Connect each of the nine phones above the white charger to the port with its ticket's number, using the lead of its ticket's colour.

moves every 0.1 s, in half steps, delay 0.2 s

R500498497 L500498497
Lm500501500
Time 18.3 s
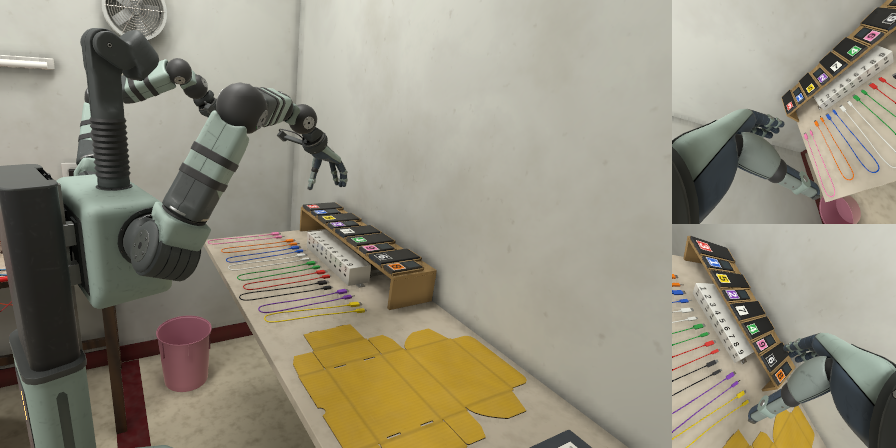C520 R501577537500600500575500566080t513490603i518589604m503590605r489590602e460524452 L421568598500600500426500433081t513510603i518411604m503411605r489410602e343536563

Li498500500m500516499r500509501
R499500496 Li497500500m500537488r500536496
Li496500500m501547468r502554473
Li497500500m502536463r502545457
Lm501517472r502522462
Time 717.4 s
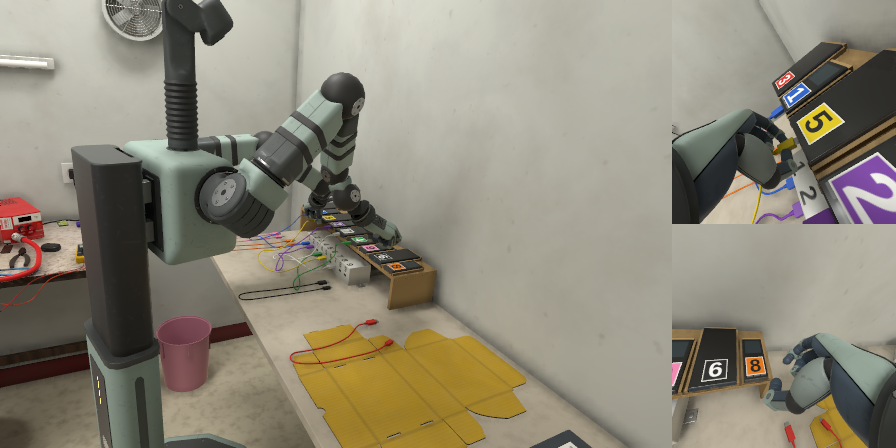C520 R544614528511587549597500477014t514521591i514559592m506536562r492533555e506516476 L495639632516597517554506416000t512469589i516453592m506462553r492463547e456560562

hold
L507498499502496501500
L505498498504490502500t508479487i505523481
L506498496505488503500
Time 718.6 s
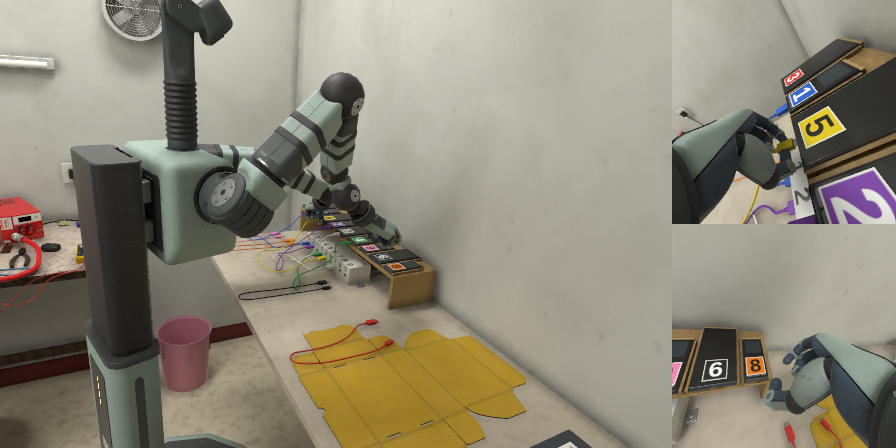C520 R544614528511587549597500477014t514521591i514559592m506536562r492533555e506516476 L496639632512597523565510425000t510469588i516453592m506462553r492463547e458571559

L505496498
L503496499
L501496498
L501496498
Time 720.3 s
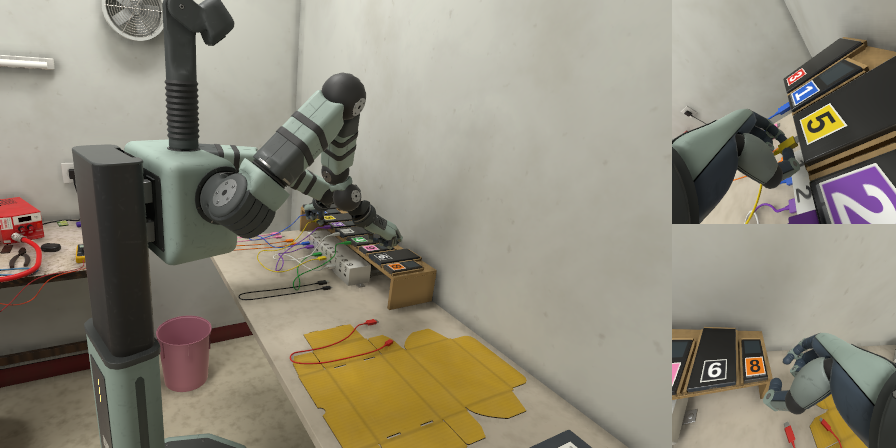C520 R544614528511587549597500477014t514521591i514559592m506536562r492533555e506516476 L495639631509596525566513426000t514470589i515453592m506462553r492463547e459571558

L496496503498500499500
hold
L498498504500502500500
L499498502
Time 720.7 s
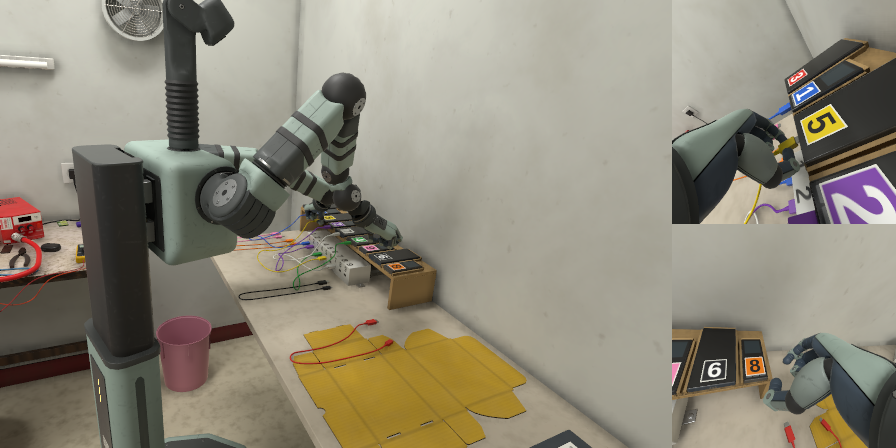C520 R544614528511587549597500477014t514521591i514559592m506536562r492533555e506516476 L495639631509596526566513426000t514470589i515453592m506462553r492463547e459572558

L499496502
hold
Lt507478488i506522480
hold
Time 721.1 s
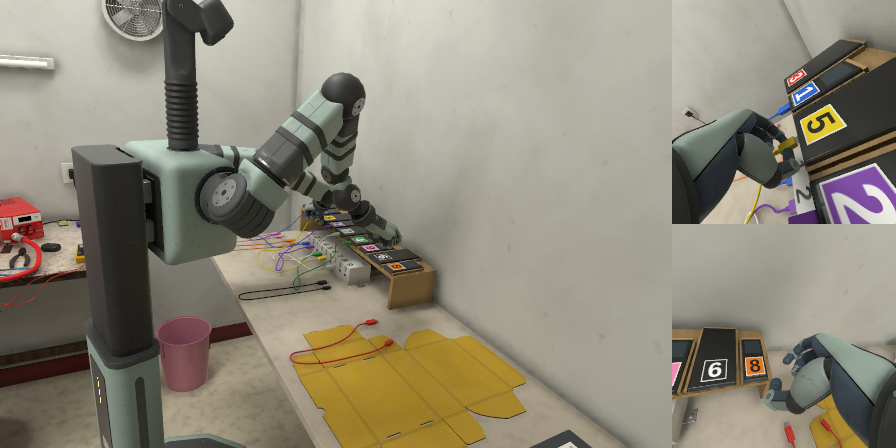C520 R544614528511587549597500477014t514521591i514559592m506536562r492533555e506516476 L495639631509596525566513426000t514470589i515453592m506462553r492463547e459572558

L496498504504500496500
L496498504507504490500
L496498503507506486500
L496498503508506484500
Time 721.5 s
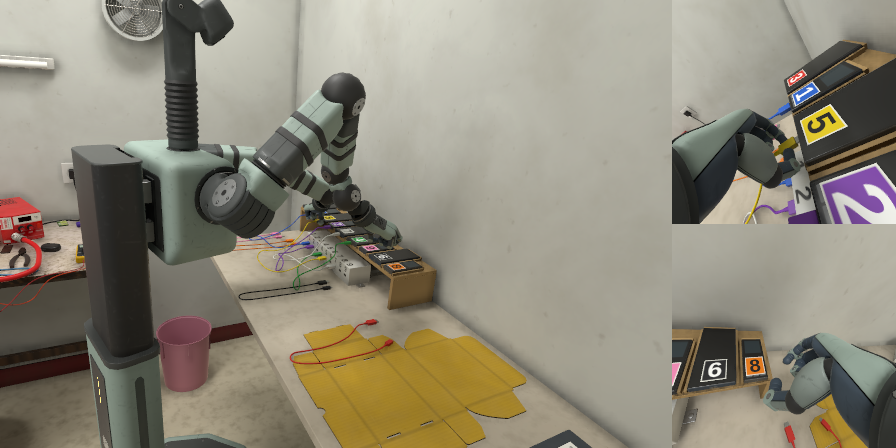C520 R544614528511587549597500477014t514521591i514559592m506536562r492533555e506516476 L495640631511596527565513425001t515471590i516454591m506462553r492463547e459571558

L496498503510506485500t506476485i505520482
L497496501510508485500
L499496502509506487500
L501496503503504490500
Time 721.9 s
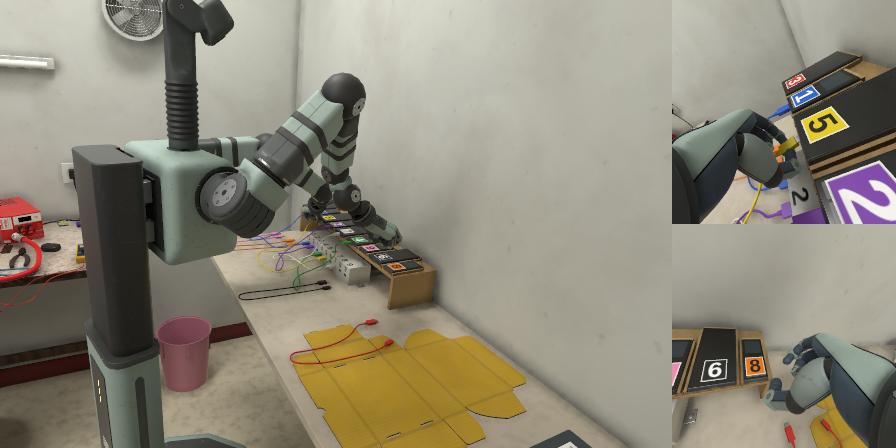C520 R544614528511587549597500477014t514521591i514559592m506536562r492533555e506516476 L495640631523592532563511423001t516472591i516455590m506462553r492463547e457562561

L501496503501502494500i505520484
L501494503504498497500
hold
hold
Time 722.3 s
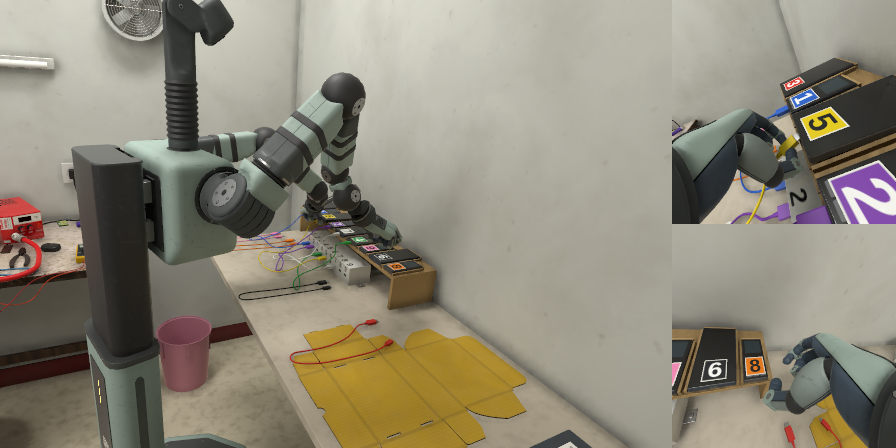C520 R544614528511587549597500477014t514521591i514559592m506536562r492533555e506516476 L496639631529590533561509421001t517472591i516455590m506462553r492463547e455558563

L501498503
L501498503500500500500t504477485i505519485
L499496502496502504500t504478487i505518487
L499496502491504509500t503479488i504517488
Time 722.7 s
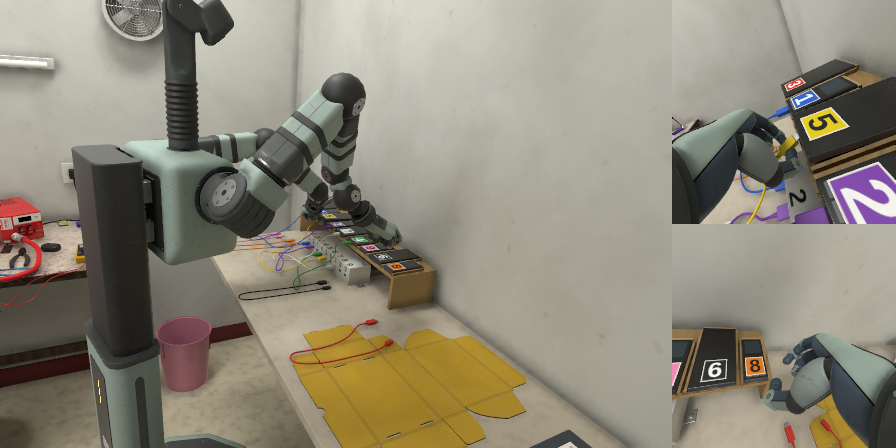C520 R544614528511587549597500477014t514521591i514559592m506536562r492533555e506516476 L496639631529589534562510422001t517472591i516455590m506462553r492463547e456558562

L498496504490506511500t503480489i504516489
L496496503487506512500t503481489
L496496503487506512500i504515489
L496496503490506511500
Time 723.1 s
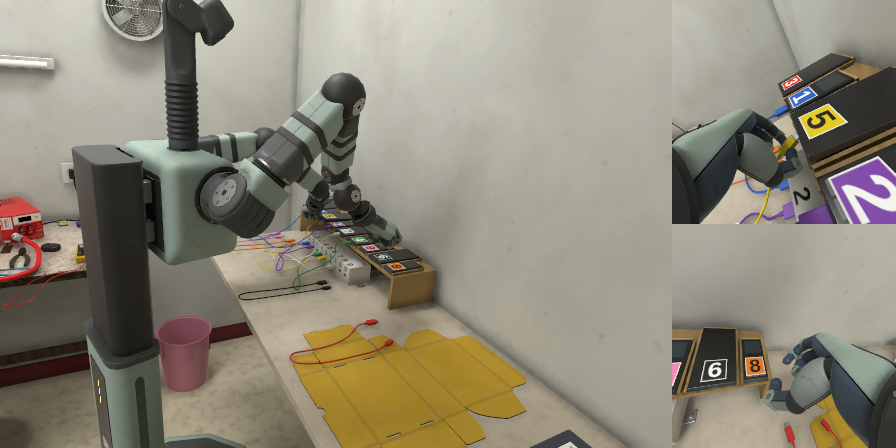C520 R544614528511587549597500477014t514521591i514559592m506536562r492533555e506516476 L495639631524593528558509419001t517472591i516455590m506462553r492463547e456558563

L496498503495504506500t503481490i504515490
hold
L499498502
hold
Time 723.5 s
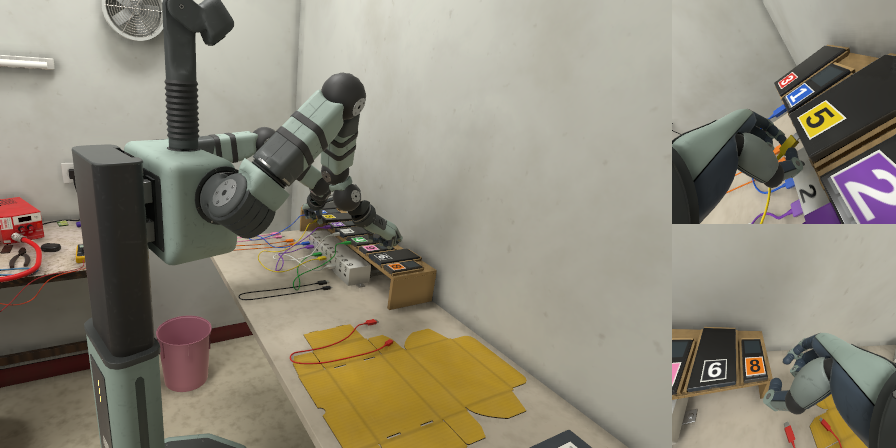C520 R544614528511587549597500477014t514521591i514559592m506536562r492533555e506516476 L495639631519596521555507417001t517472591i516455590m506462553r492463547e455558563

L499498502500500500500
hold
hold
L498498504497506501500
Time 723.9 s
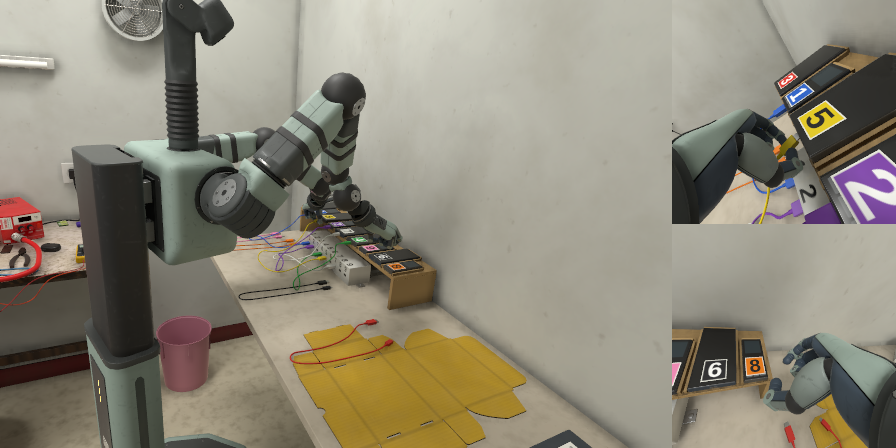C520 R544614528511587549597500477014t514521591i514559592m506536562r492533555e506516476 L495639631519596521555507417002t517473591i516455590m506462553r492463547e455558563

L498498504494512504500t502481489
L496496503494514504500
L496496503494512504500i503514491
L498496504492512503500
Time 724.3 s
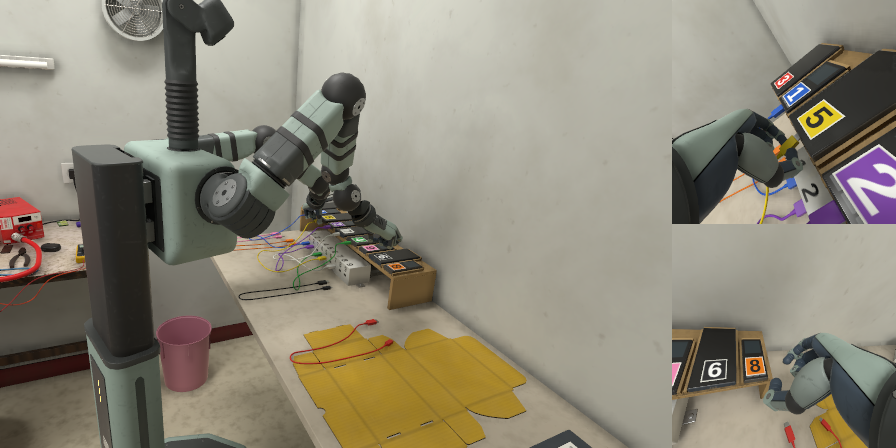C520 R544614528511587549597500477014t514521591i514559592m506536562r492533555e506516476 L495639631518597517551506414002t517473591i516455590m506462553r492463547e455557564

L498496504494514504500
hold
L498498499498502499500
L498498499
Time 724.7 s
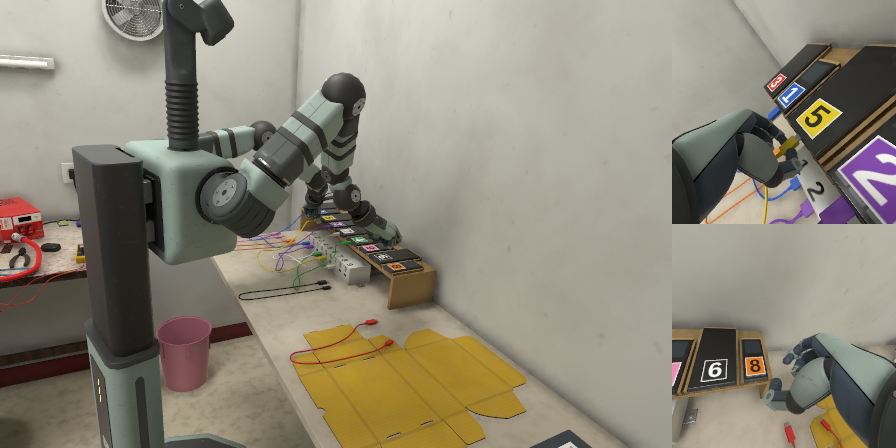C520 R544614528511587549597500477014t514521591i514559592m506536562r492533555e506516476 L495639631516598511541503409002t516472591i516454591m506462553r492463547e453554566

L500498500500500500500
hold
L498498499
hold
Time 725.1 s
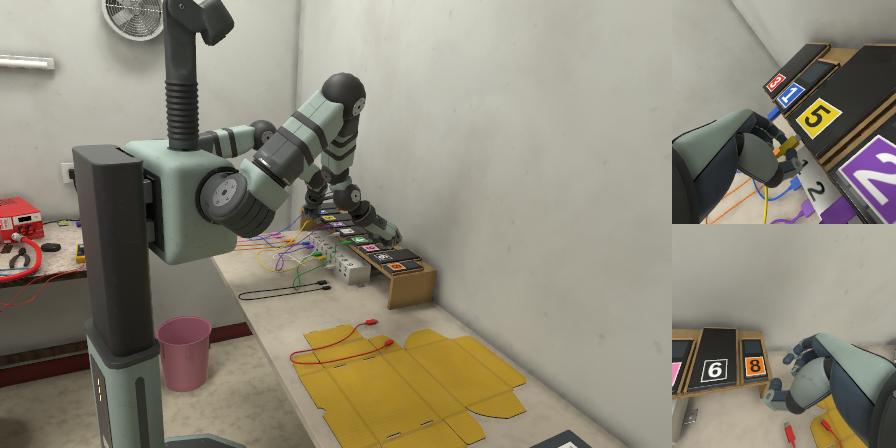C520 R544614528511587549597500477014t514521591i514559592m506536562r492533555e506516476 L495639631517598510541502409002t516472591i516454591m506462553r492463547e453553566

hold
L500498500502502501500
L500498500504504502500
L500498500505504503500
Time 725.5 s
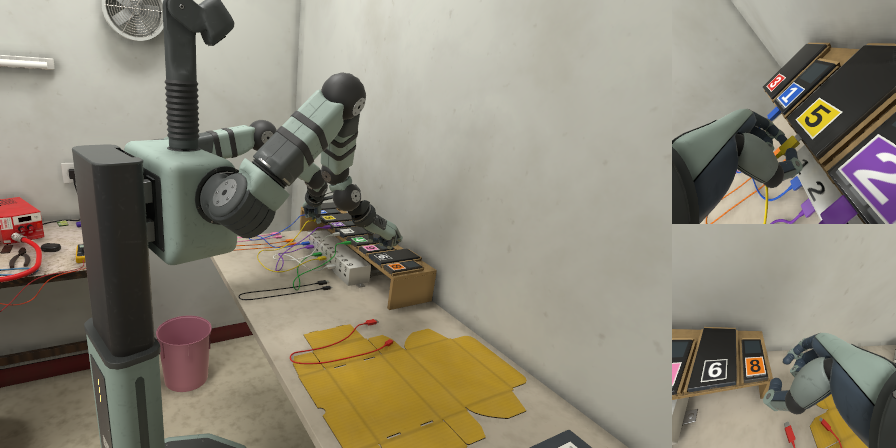C520 R544614528511587549597500477014t514521591i514559592m506536562r492533555e506516476 L495639631517598510541502409002t517472591i516454591m506462553r492463547e453553566

L502500501505502503500
L503500499500500500500
L503498499496498496500
L504498502499496497500
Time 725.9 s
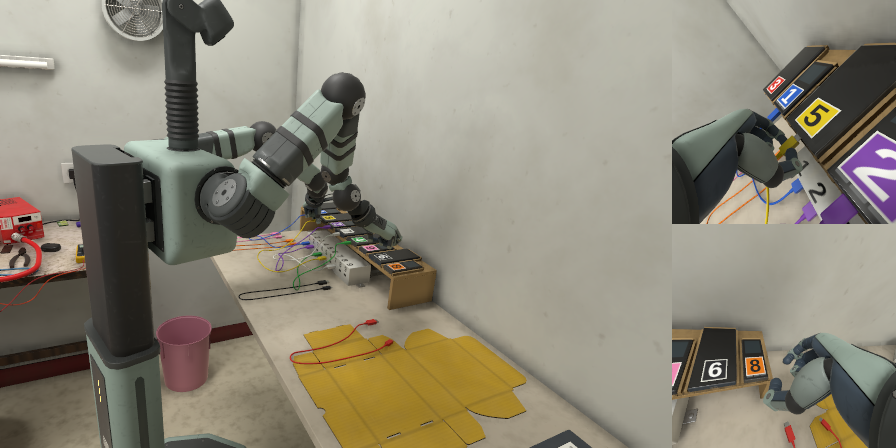C520 R544614528511587549597500477014t514521591i514559592m506536562r492533555e506516476 L495639632515598512539506408002t516472591i516454591m506462553r492463547e453554565

L504498500504494502500
L504498500502494501500
L504498500t502481488
L504498500499498497500
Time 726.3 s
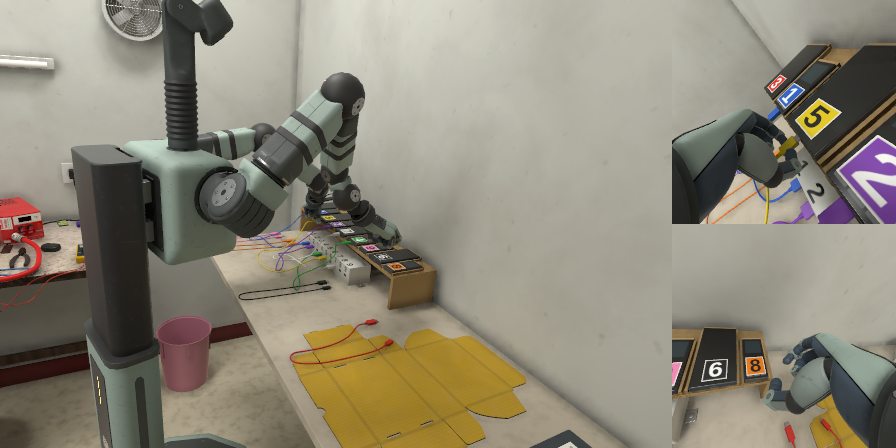C520 R544614528511587549597500477014t514521591i514559592m506536562r492533555e506516476 L495639632515598512542505410001t516472591i516454591m506462553r492463547e454555565

hold
L504498500500500500500
hold
Lt504483490i504516489
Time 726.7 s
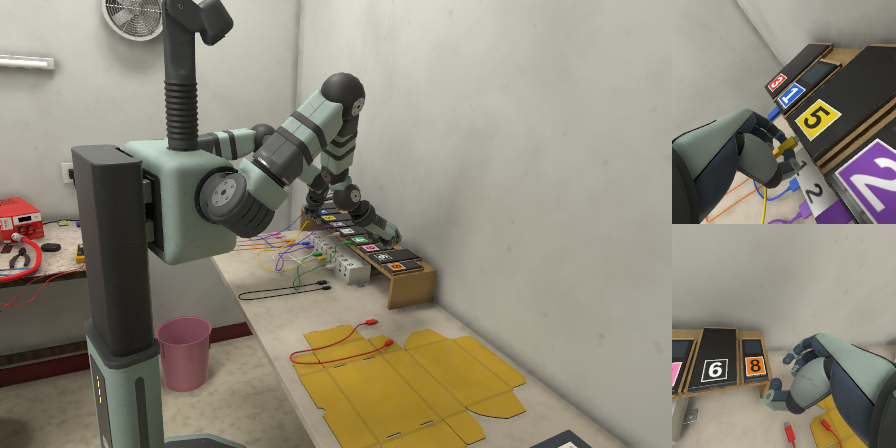C520 R544614528511587549597500477014t514521591i514559592m506536562r492533555e506516476 L495639632516598512544504410001t514471590i516453592m506462553r492463547e454556565

hold
Li504518487
L504498497502498501500t505482489i505519486
L504498497504496502500
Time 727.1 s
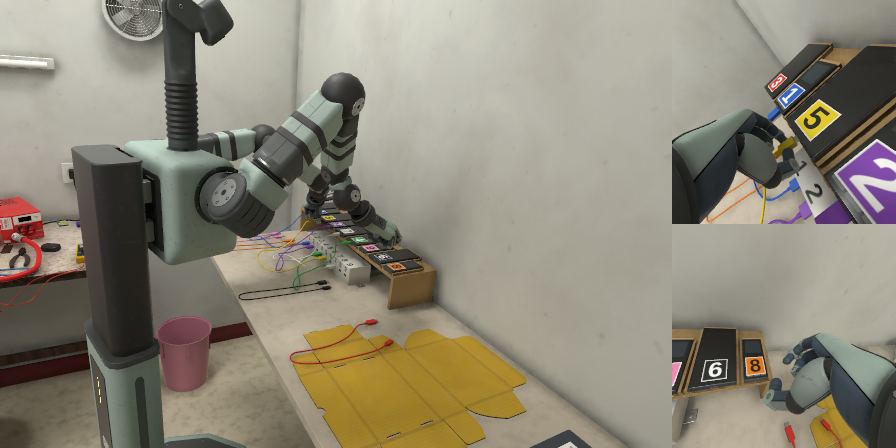C520 R544614528511587549597500477014t514521591i514559592m506536562r492533555e506516476 L495639632515598512544504410000t514470590i515453592m506462553r492463547e454556565

L505498498500494500500
L505498498497496496500
L505498498501496498500
L507498499505496503500
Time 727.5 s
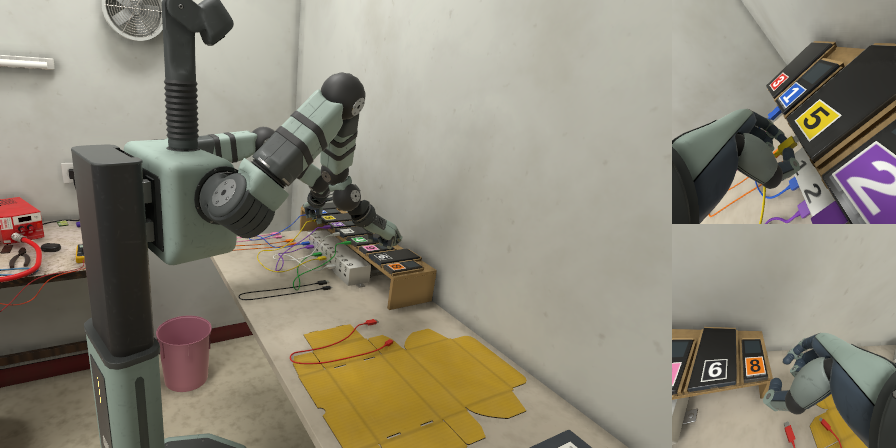C520 R544614528511587549597500477014t514521591i514559592m506536562r492533555e506516476 L495639632514598513547504412000t514470589i515453592m506462553r492463547e455558564

L507498499504496502500
L507498499498498499500
hold
L507498499503500499500
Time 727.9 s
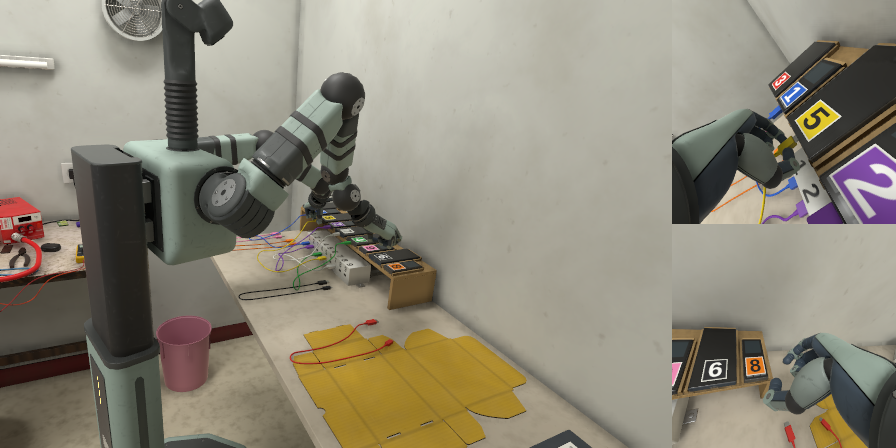C520 R544614528511587549597500477014t514521591i514559592m506536562r492533555e506516476 L495639631513598515550506413000t514470589i515453592m506462553r492463547e456560563

hold
hold
L506496501500500500500
hold
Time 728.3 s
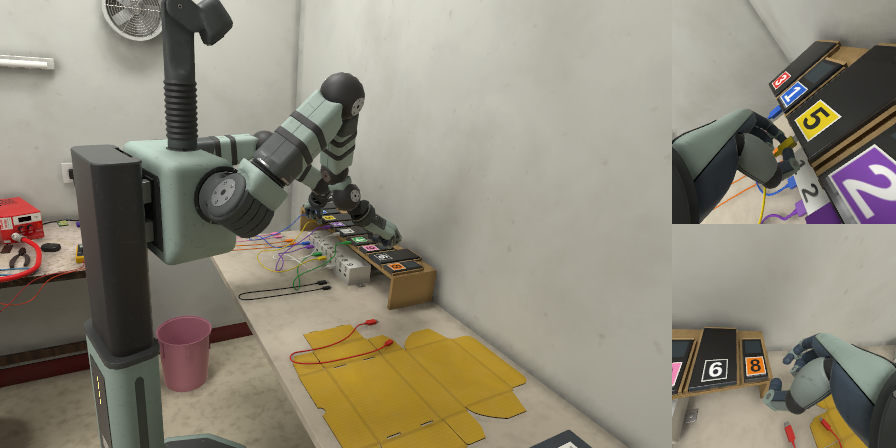C520 R544614528511587549597500477014t514521591i514559592m506536562r492533555e506516476 L495639631514598515550506414000t514470589i515453592m506462553r492463547e456560563

hold
L509498500504500502500t505480489i506521483
L509498500505500503500t505479487i506522481
L509496500508498502500
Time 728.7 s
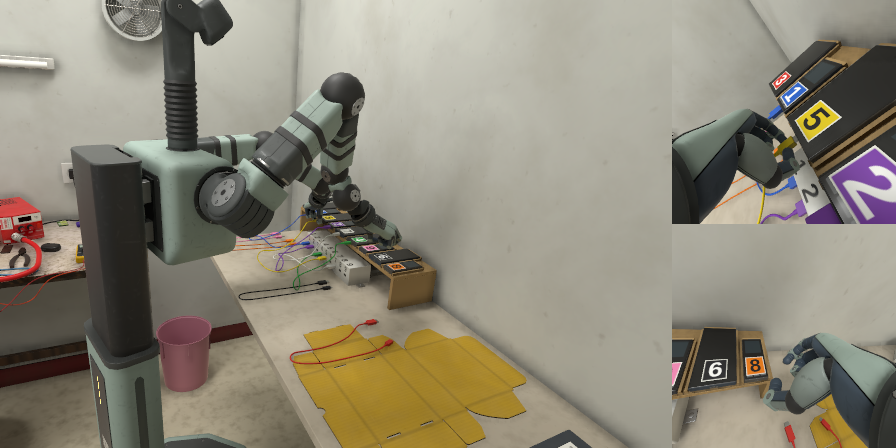C520 R544614528511587549597500477014t514521591i514559592m506536562r492533555e506517476 L495639631513598515551506414000t514470589i515453592m506462553r492463547e456561563

L509496500508498502500
L509498500
L511496501500500500500i506523481
L511496501498500499500
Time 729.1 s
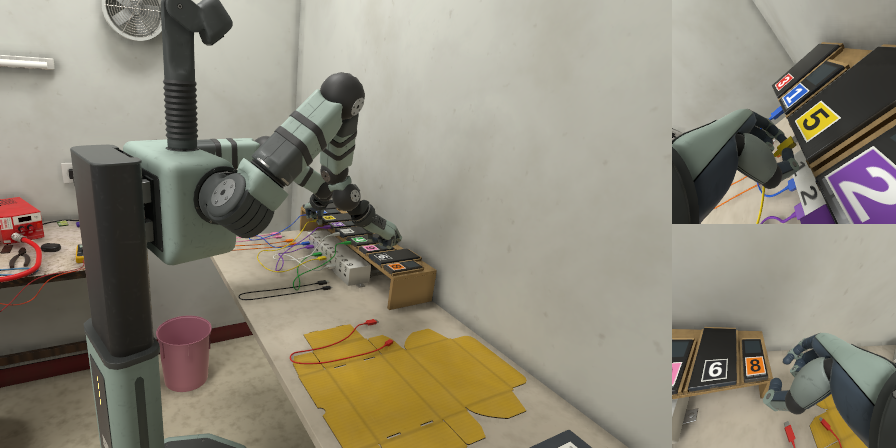C520 R544614528511587549597500477014t514521591i514559592m506536562r492533555e506517476 L496639631511597520552511415000t514470589i515453592m506462553r492463547e457564561

hold
hold
hold
Lt506477486i506524479
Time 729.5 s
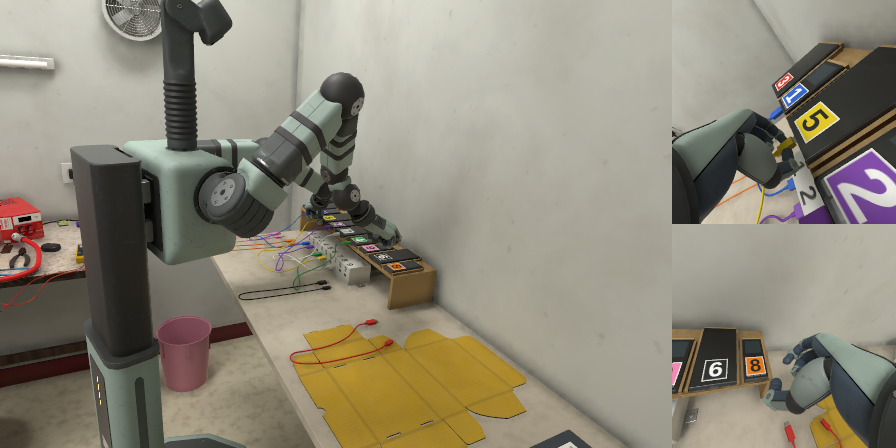C520 R544614528511587549597500477014t514521591i514559592m506536562r492533555e506517476 L496639632511598519553510416000t513470589i515453592m506462553r492463547e457565561

L509496500500498500500
L511496501
L512498499501498498500
L512498499503498499500t508478486i507524478
R501500498 L513496500
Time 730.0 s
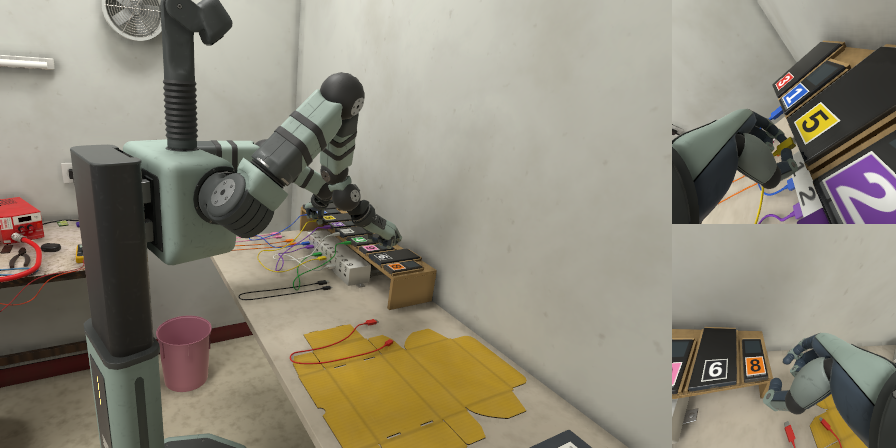C520 R544614528511587549597500477014t514521591i514559592m506536562r492533555e506517476 L496639632511598519554510417000t512469589i515452592m506462553r492463547e457566561

L513496500500500500500
L513496500t506477484i506524479
L513496500500500500500
hold
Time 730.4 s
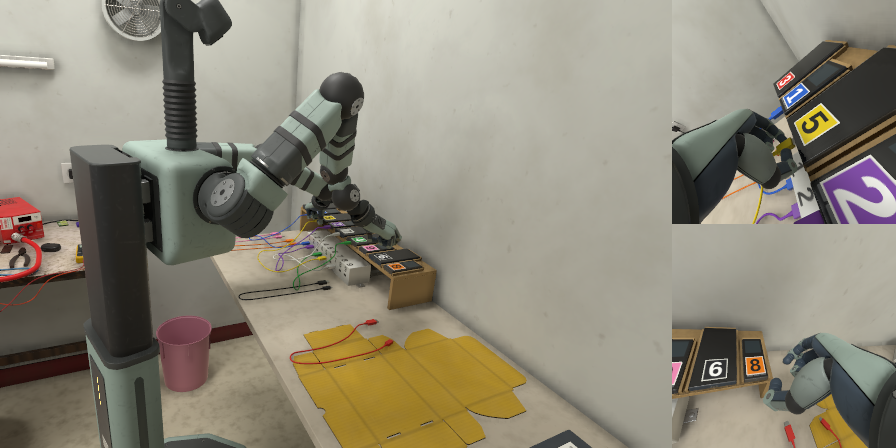C520 R544614528511587549597500477014t514521591i514559592m506536562r492533555e506517476 L496639632510598519556510418000t512469589i515452592m506462553r492463547e458569560

Lt509479486
hold
hold
hold
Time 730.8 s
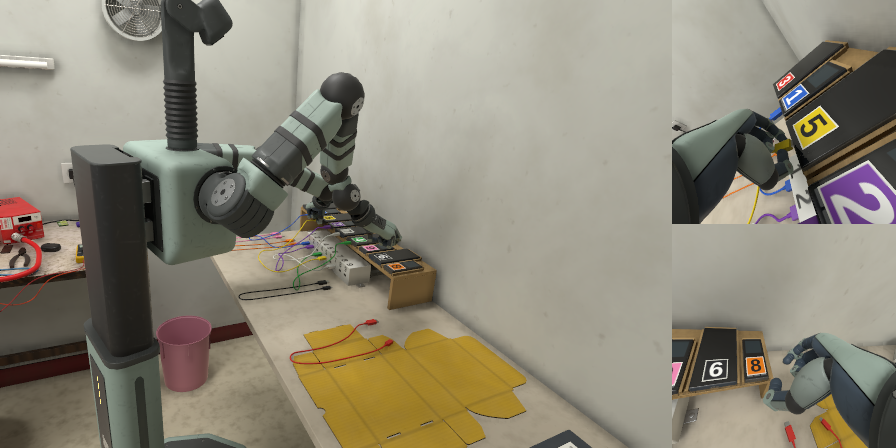C520 R544614528511587549597500477014t514521591i514559592m506536562r492533555e506517476 L497639633510598519557510419000t508467587i516452592m506462553r492463547e458570560

L508496493
L506496492
L504498491
L503498490
L501498489
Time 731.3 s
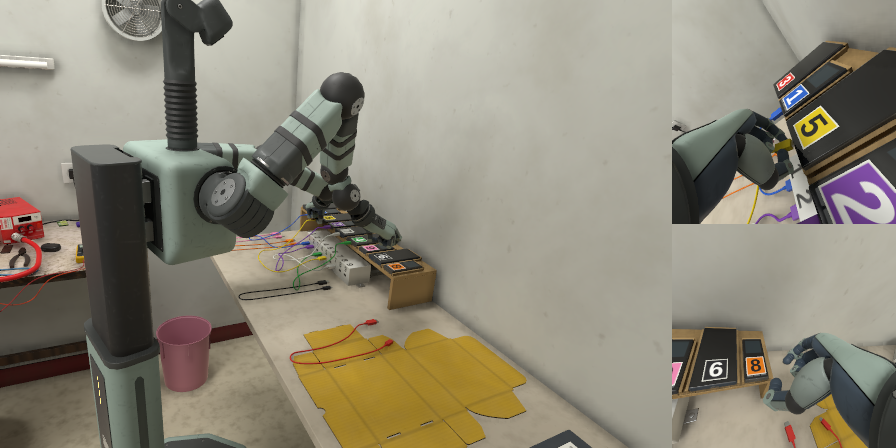C520 R544614528511587549597500477014t514521591i514559592m506536562r492533555e506516476 L497639632510598519557510418000t509467587i516452592m506462553r492463547e458569560

L501498489
hold
hold
Lt508483490i505522482r500500499
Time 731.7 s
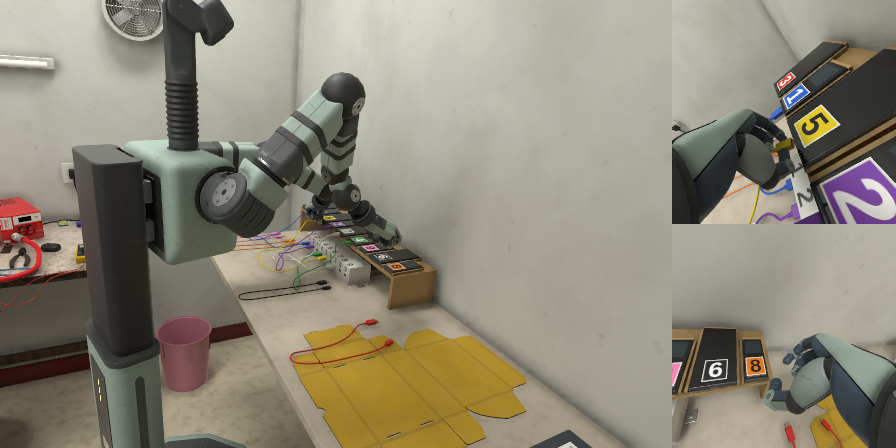C520 R544614528511587549597500477014t514521591i514559592m506536562r492533555e506516476 L496639632510598519557510418000t510467587i516452592m506462553r492463547e458567560

Lt508487494i504519486
L502498492500504500500t507490496i503516489
L502498492500506500500t507492497i503514491
L500498496498506499500t505492497i502513492
